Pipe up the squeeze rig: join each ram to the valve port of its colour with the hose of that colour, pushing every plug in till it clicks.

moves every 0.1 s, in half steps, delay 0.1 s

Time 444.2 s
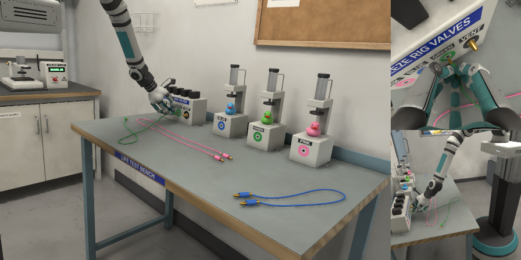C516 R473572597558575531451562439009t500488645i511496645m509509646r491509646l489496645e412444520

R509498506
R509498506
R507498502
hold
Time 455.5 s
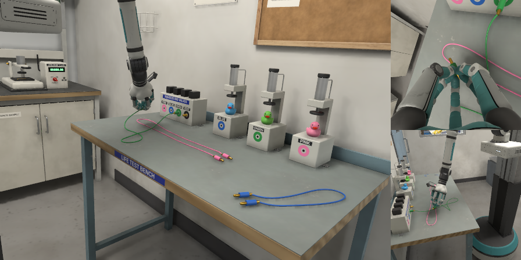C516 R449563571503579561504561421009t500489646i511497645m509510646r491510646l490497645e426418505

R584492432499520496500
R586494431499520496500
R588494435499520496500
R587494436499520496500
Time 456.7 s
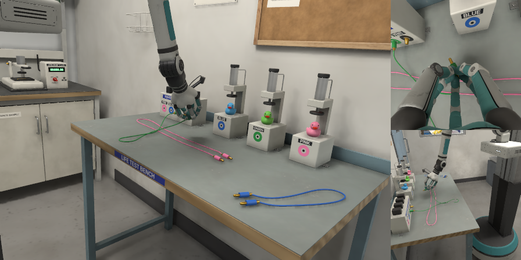C516 R503563532534578552475561424009t500489646i511497645m509510646r491510646l490497645e450420479

R589504442498520494500
R589506442496520495500
R590506443498520497500t500503499
R591510445498522497500
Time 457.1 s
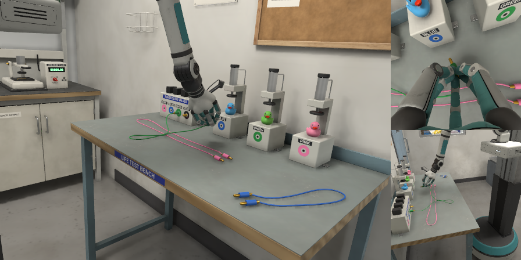C516 R526564518544578544465560428009t500489646i510497645m509510646r491510646l490497645e455425472

R593514448496522495500
R593516454496522495500
R584518465498520497500
R571520478498516497500r505496497
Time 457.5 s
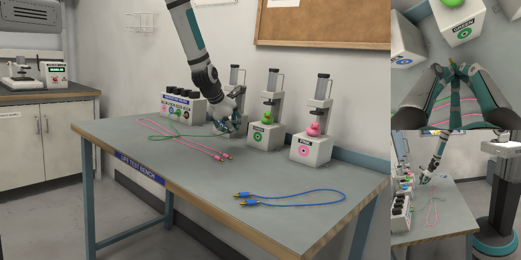C516 R543568508551578536456560433009t500489646i511497645m509510646r491510646l490497645e459435467

R550518490498512497500
R531514502499510498500
R514506505
hold
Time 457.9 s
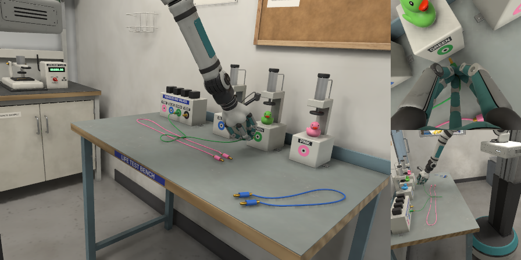C516 R553572507555578531451559436009t500489646i511497645m509510646r491510646l490497645e460442467

hold
hold
hold
R497498502
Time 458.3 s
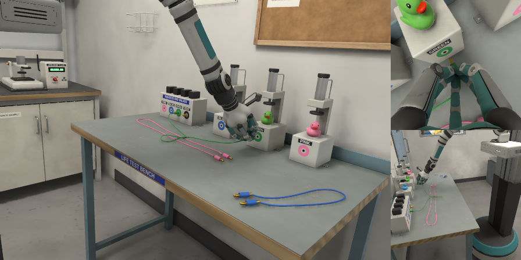C516 R553572507555578530451559436009t500489646i511497645m509510646r491510646l490497645e460443467

hold
hold
hold
R502498506504500495500
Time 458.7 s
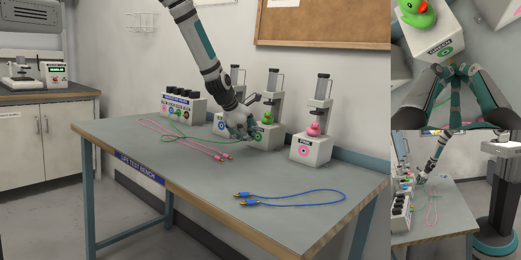C516 R554572507555577531452560436009t500489646i511497645m509510646r491510646l490497645e460443467

R506498511507500492500
R508500511504500495500
R509496508
R506498508
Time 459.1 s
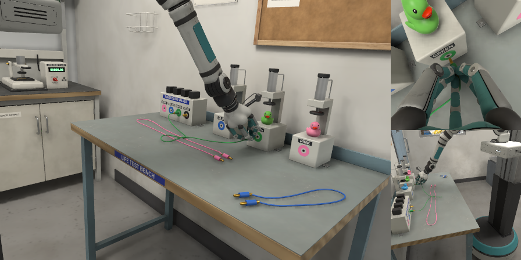C516 R555572510558575532454563437009t500489646i511497645m509510646r491510646l490497645e460445468

R505498506
R505498506
R508496507
hold
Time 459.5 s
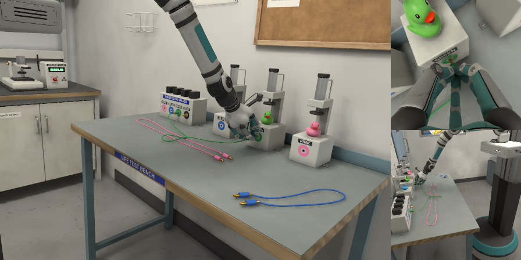C516 R557572511557575532453562437009t500489646i511497645m509510646r491510646l490497645e459447468

Rm495496497
hold
hold
R504494505t500504498i494502497m494495496r506495496l507502497
R507494510502498496500
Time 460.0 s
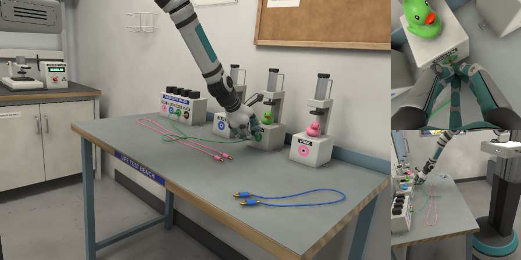C516 R557572511557575532453562437009t500490646i510497645m509510646r491510646l490497646e459447469

R510494513508496491500
R510494513515496484500t500504498
R508496507522494476500r506493496
R509492506525492474500
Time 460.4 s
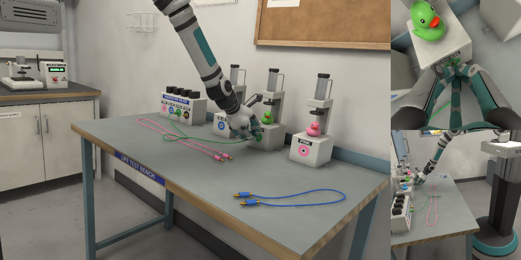C516 R558572512564564542463574444011t500490646i510498645m509512647r491512647l491498645e460450467

R510492507524492475500
R512492509521494477500t500498501i501498502m498496500r503497499l498498501
R514492512519494479500m497496499r503496499
R515492514516494481500i501498501m496495499r504495498
